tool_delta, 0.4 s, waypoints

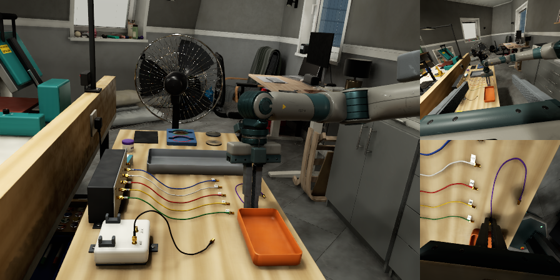R 137 428 775, 4 98 -19, 98 0 22, 8. L 247 18 313, -13 28 95, 99 -2 15, 128. Camera 442, 2 31 95, 100 -8 0

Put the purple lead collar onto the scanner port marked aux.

R494500471500500500492 L500500500
